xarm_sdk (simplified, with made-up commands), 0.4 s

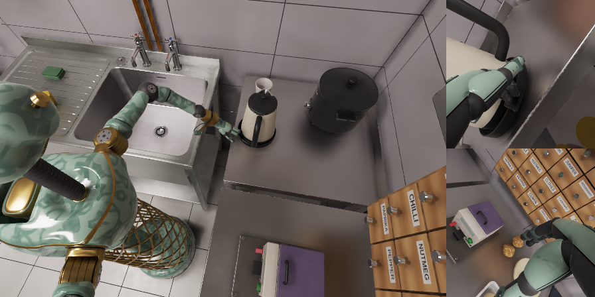R 312 -289 472, 0 0 -100, 100 0 0, 81, tips 13 -10 103, 18 89 104, 3 90 105. L 450 386 23, 19 13 -97, -94 30 -14, 0, tips 54 -80 67, 19 -68 88, 4 -70 93. Camera 430 -201 959, 0 48 -88, 100 -3 -2
right.set_servo_cartesian([312.4, -289.2, 471.8, -179.9, 0.0, 90.0])
right.set_gripper_position(850)
right.move_thumb(12.6, -10.3, 103.3)
right.move_index(17.8, 89.0, 104.3)
right.move_middle(3.4, 89.6, 105.3)
left.set_servo_cartesian([450.4, 386.4, 23.2, -171.6, 10.3, -105.9])
left.set_gripper_position(0)
left.move_thumb(54.3, -80.3, 67.1)
left.move_index(19.1, -68.0, 88.3)
left.move_middle(4.1, -69.6, 92.5)

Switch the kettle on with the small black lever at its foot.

right.set_servo_cartesian([313.0, -288.1, 472.0, -179.9, 0.0, 90.0])
left.set_servo_cartesian([448.2, 387.2, 35.6, -171.9, 10.2, -105.9])
left.move_thumb(53.8, -80.8, 66.5)
left.move_middle(3.9, -71.8, 93.8)
